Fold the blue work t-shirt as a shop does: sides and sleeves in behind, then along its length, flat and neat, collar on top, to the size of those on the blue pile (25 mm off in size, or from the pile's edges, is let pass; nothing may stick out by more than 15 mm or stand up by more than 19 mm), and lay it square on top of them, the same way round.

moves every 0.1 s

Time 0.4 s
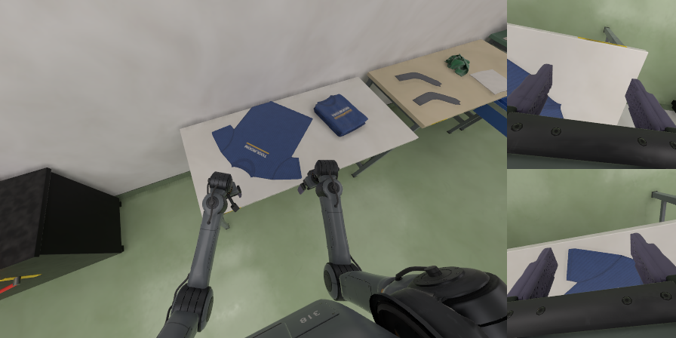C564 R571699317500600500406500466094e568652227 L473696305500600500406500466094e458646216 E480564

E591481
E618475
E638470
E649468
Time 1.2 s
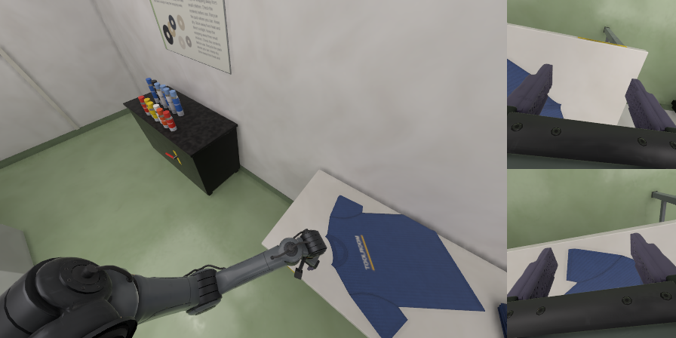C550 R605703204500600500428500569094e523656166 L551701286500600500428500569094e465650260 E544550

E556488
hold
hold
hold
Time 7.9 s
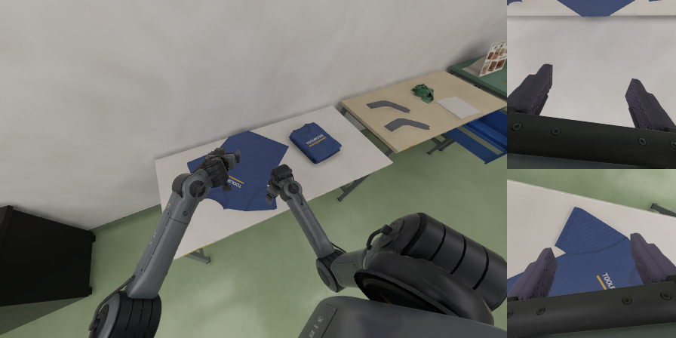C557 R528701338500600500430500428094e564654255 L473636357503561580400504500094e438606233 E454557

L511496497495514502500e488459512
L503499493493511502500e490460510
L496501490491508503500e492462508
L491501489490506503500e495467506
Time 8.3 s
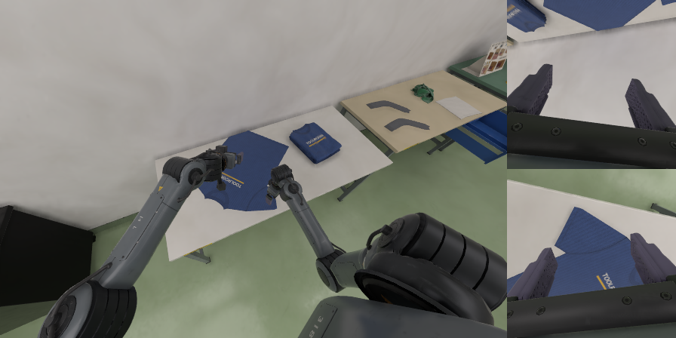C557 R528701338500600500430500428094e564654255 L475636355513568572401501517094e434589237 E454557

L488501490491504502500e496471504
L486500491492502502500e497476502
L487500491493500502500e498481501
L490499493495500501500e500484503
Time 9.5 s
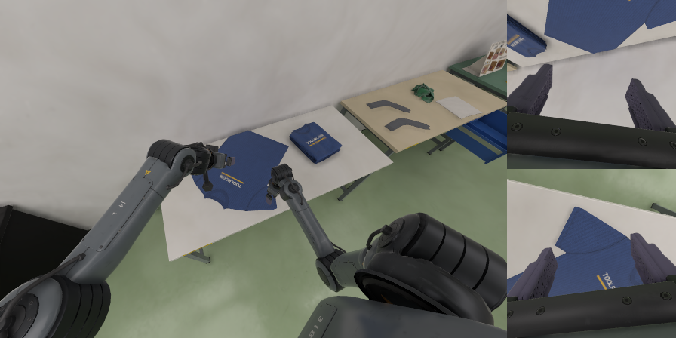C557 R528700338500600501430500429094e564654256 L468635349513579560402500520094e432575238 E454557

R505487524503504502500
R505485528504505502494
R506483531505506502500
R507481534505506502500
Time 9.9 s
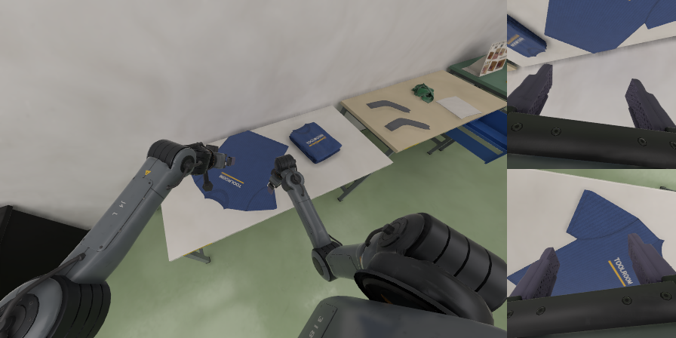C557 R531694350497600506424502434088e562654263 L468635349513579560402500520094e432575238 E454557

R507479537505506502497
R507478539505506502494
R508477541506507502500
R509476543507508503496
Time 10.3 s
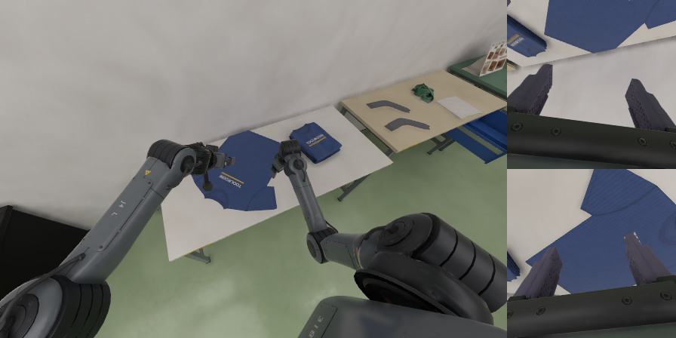C557 R533685365495599513419504441082e559652274 L468635349513579560402500520094e432575238 E454557

R509475544507508503500
R509474545506508503497
R509474546506508503500
R509474547507508503497
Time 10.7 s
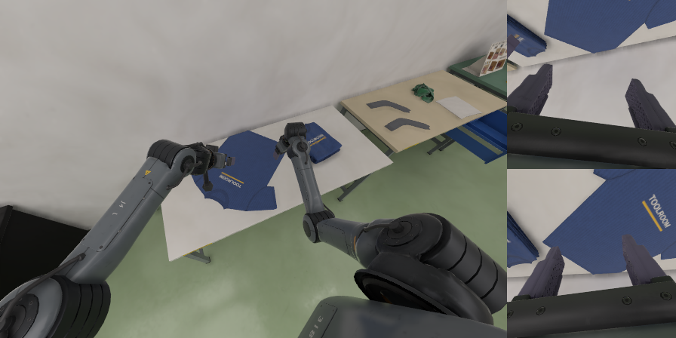C557 R538673387493597524412505453075e556647289 L468635349513579560402500520094e432575238 E454557

R509474547507508503500
R509474547507508503496
R509474547507508502500
R509474546507508502497
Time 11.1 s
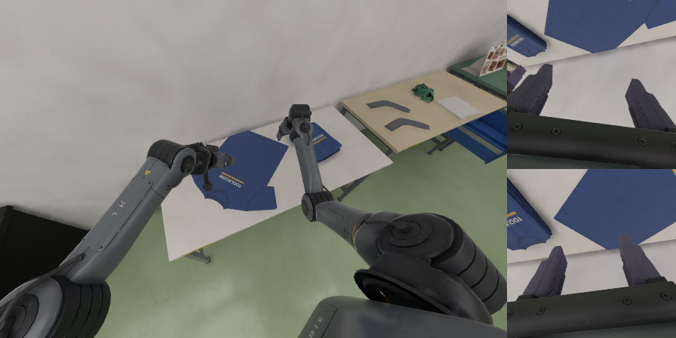C557 R542661408492593535406505465068e556639304 L468635349513579560402500520094e432575238 E454557

R509474545507508503500
R509475544507508503497
R508476543507508503500
R508477541506507502500
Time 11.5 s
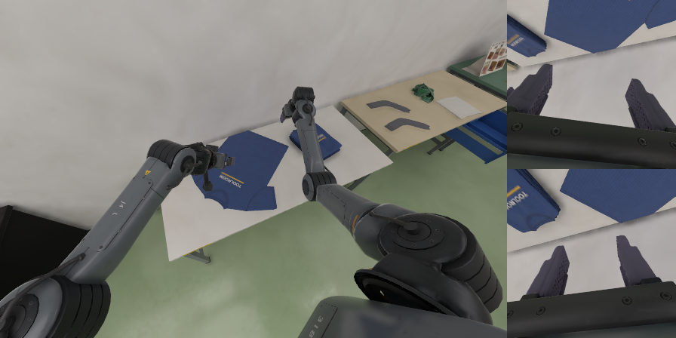C557 R546652426493590544403504476062e556627317 L468635349513579560402500520094e432575238 E454557

R507478539506507502500
R507479537506506502495
R506481534505506502500
R506482531505506502500
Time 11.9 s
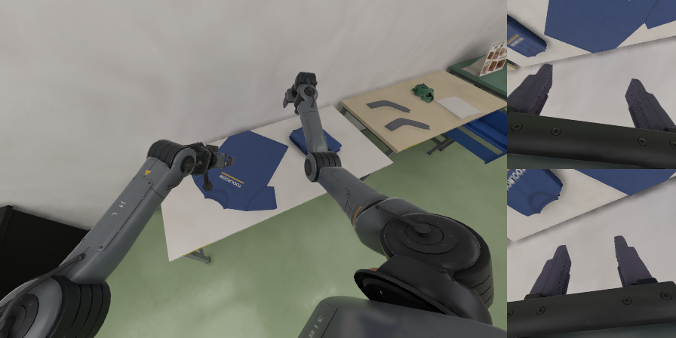C557 R549642443495586551401502486057e556613327 L468635349513579560402500520094e432575238 E454557

R505484528505505502500
R504486525504504502500
R502490517
R501496507501501500500
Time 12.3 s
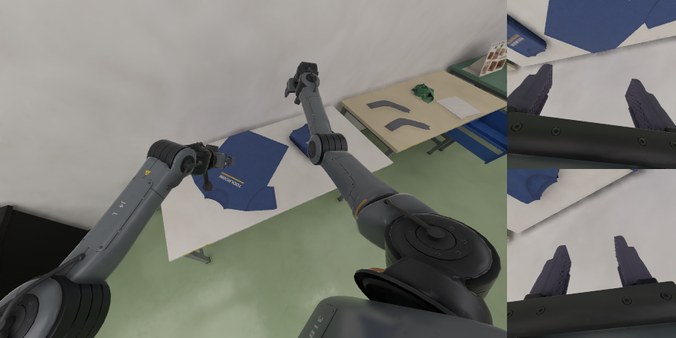C557 R552635455496582557400500494057e557601334 L468635349513579560402500520094e432575238 E454557

hold
hold
hold
R500501500 L500501500
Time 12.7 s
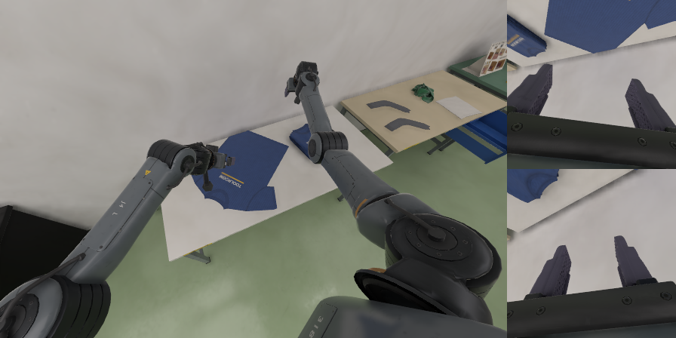C557 R551635455497582557400500494057e557600334 L468635349513579560402500520094e432575238 E454557

R500504500 L500503500
R499507500e499507499 L500507500e500507500
R499510500e499512499 L500510500e500512500
R500513499e500514500 L500513500e500514500
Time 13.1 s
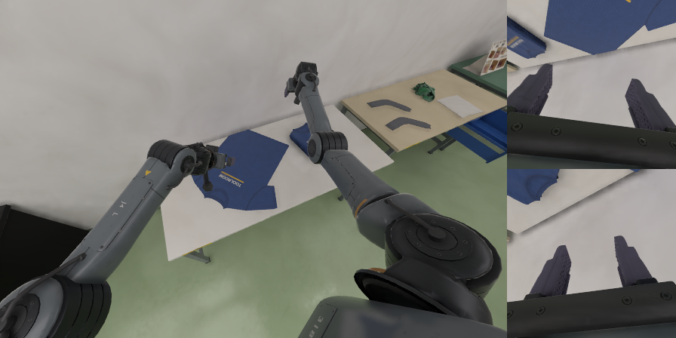C557 R551636455497582557400500494057e556600334 L468635349513579560402500521094e432574239 E454557

R501514500e500516500 L500515500e500516500
R500519500e500519500 L500519500e500519500
R500523500e500521500 L500522500e500521500
R500524500e500522499 L500524500e500523500
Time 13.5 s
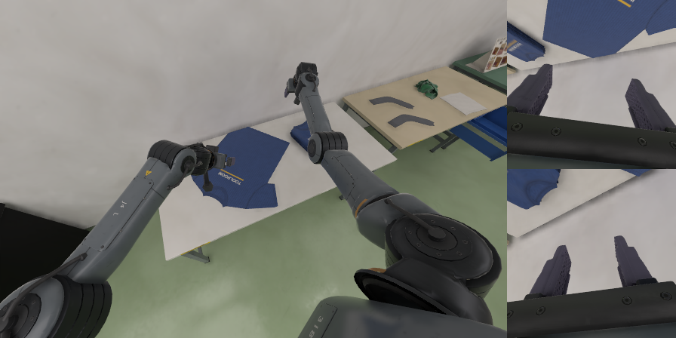C557 R551636455497582557400500494057e556599334 L468636349513579560402500521094e432574238 E454557

R500526500e500523499 L500527500e500525500
R500525500e500523499 L499525500e500524500
R500523500e500523500 L500522500e500523500
R500521500e500523500 L500522500e500522500
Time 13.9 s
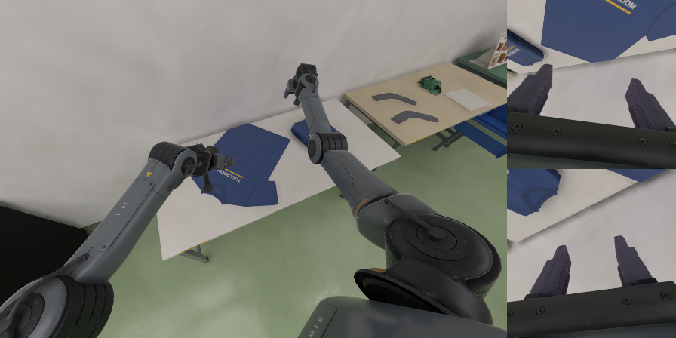C557 R551637455497582557400500494057e556600334 L468637349513579560402500520094e432575238 E454557

R500523500e500523499 L500524500e500523500
R500523500e500522500 L500522500e500522500
R500522500e500522500 L500521500e500522500
R500521500e500522500 L500521500e500522500
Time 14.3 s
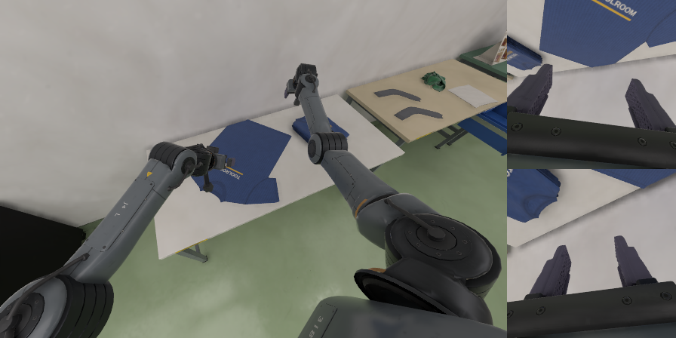C557 R551637455497582557400500494057e556600334 L468637349513579560402500521094e432575238 E454557

R500522500e500522500 L500522500e500522500
R500523500e500522500 L500523500e500522500
R500521500e500522500 L500521500e500521500
R500521500e500522500 L500521500e500522500
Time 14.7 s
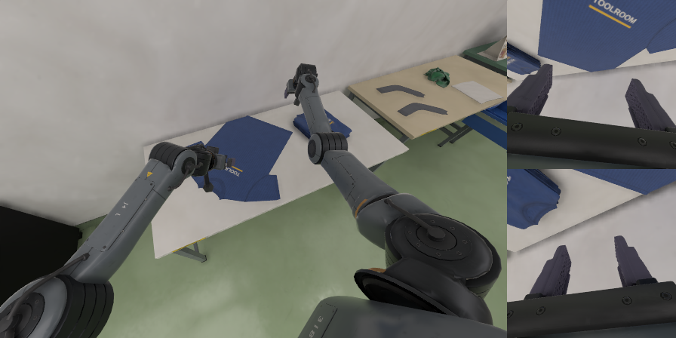C557 R551637455497582557400500494057e556600334 L468637349513579560402500521094e432575238 E454557

R500522500e500522500 L500522500e500522500
R500522500e500522500 L500522500e500522500
R500522500e500522500 L500522500e500522500
R500522500e500522500 L500522500e500522500
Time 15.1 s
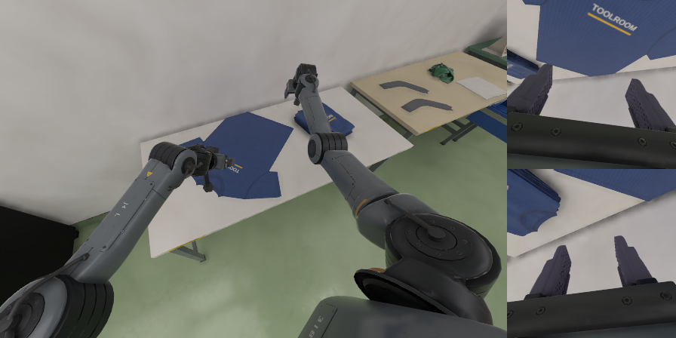C557 R551637455497582557400500494057e556600334 L468637349513579560402500520094e432575238 E454557

R500521500e500522500 L500521500e499522500
R500521500e500522500 L500521500e499522500
R500522500e500522500 L500523500e500522500
R500521500e500521500 L500521500e500521500
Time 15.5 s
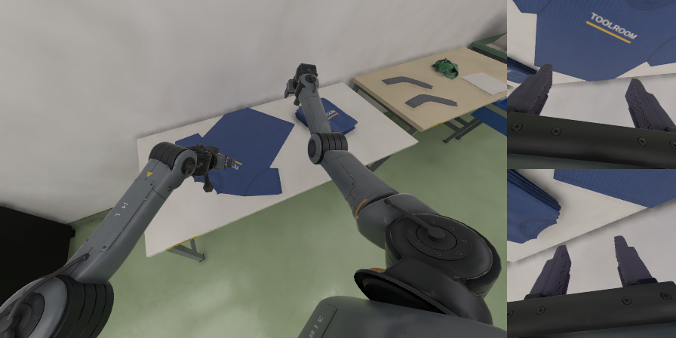C557 R551637455497582557400500494057e556600334 L468637349513579560402500520094e432575238 E454557

R500521500e500521500 L500521500e500521500
R500521500e500522500 L500521500e500521500
R500522500e500522500 L500522500e500522500
R500523500e500522500 L500523500e500522500
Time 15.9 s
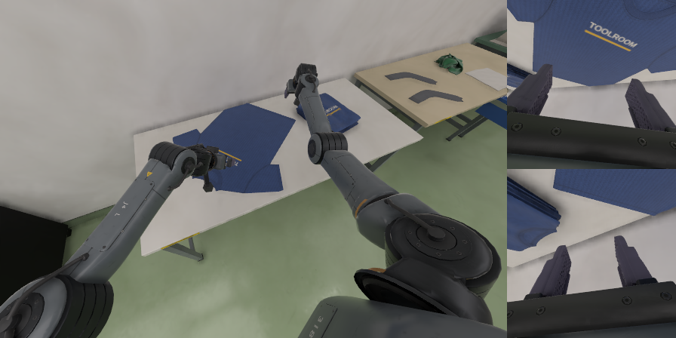C557 R551637455497582557400500494057e556600334 L468637349513579560402500520094e432575238 E454557

R500522500e500522500 L500522500e500522500
R500521500e500522500 L500521500e500522500
R500522500e500522500 L500522500e499522500
R500522500e500522500 L500522500e499522500
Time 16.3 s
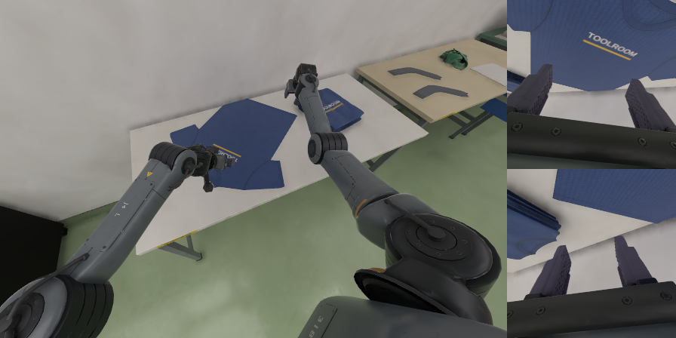C557 R551637455497582557400500494057e556600334 L468637349513579560402500520094e432575238 E454557

R500523500e500523500 L500523500e500523500
R500522500e500522500 L500522500e500522500
R500521500e500522500 L500521500e500521500
R500520500e500522500 L500520500e499521500
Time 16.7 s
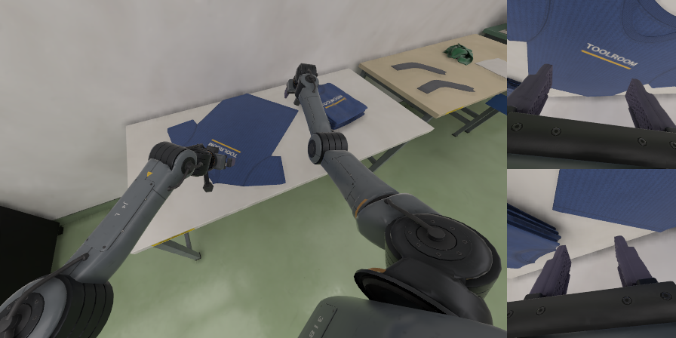C557 R551637455497582557400500494057e556600334 L468637349513579560402500520094e432575238 E454557

R500519500e500522500 L500519500e499521500
R500517500e499521500 L500517500e499519500
R500514500e499517500 L500514500e500515500
R499510501e500510499 L500510500e500511500
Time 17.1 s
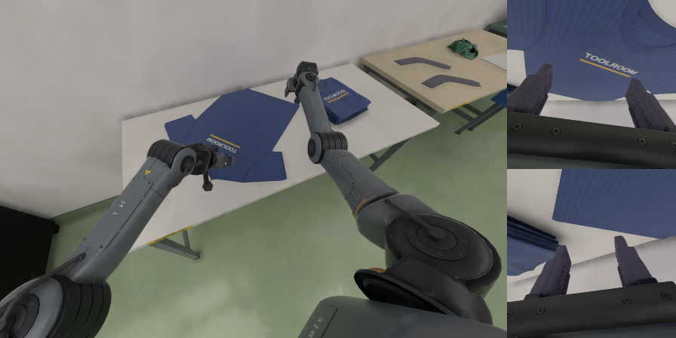C557 R551635455497582557400500494057e556600334 L468635349513579560402500520094e432574239 E454557

R500507501e501505500 L500506500
L500505500
R500502500
L500501500
hold
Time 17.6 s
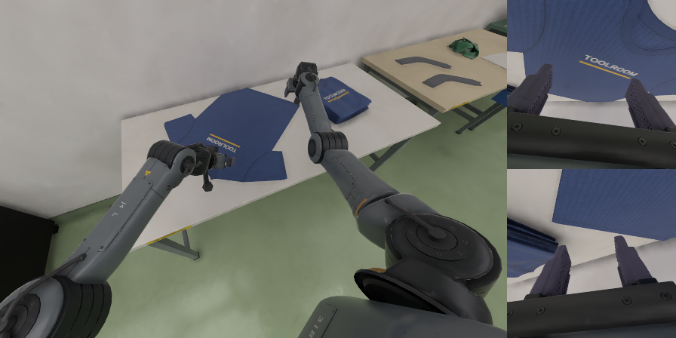C557 R551636455497582557400500494057e557600334 L468636349513579560402500520094e432576238 E454557

hold
R500503500 L500503500
R500509500e500511499 L500509500e500509500
R500518499e500521499 L500518500e500518500
R500524499e499525499 L500524499e500523500
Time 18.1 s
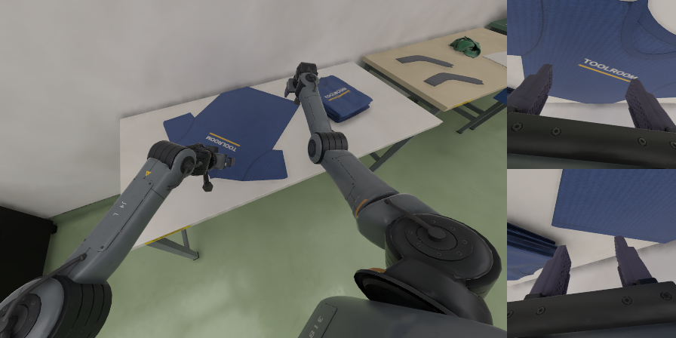C557 R551636455497582557400500494057e557601334 L468636349513579560402500520094e432576238 E454557

R500525500e500523499 L500524500e500524500
R500523501e500523500 L500522501e500523500
R501517500e500521500 L500517500e500519500
R500509500 L500509500
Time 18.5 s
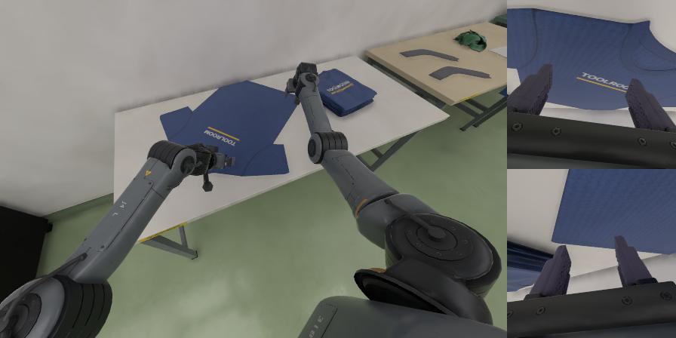C557 R551636455497582557400500494057e556601334 L468635349513579560402500520094e432575238 E454557

hold
L500500501
hold
hold
